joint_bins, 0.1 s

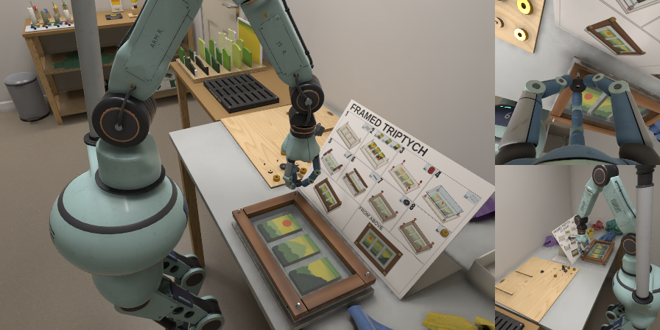R joints 22 19 124 6 29 68, 350 -146 902, 0 0 -100, -9 -100 0, 21, tips 0 -18 147, 16 10 146, -18 9 146. Torso joints 275. Base. Camera -69 -740 1478, 34 73 -59, 91 -42 -1

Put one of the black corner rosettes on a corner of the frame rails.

128 128 128 128 128 128 11 128 128 128 129 128 129 128 128 128 128 128 128 128
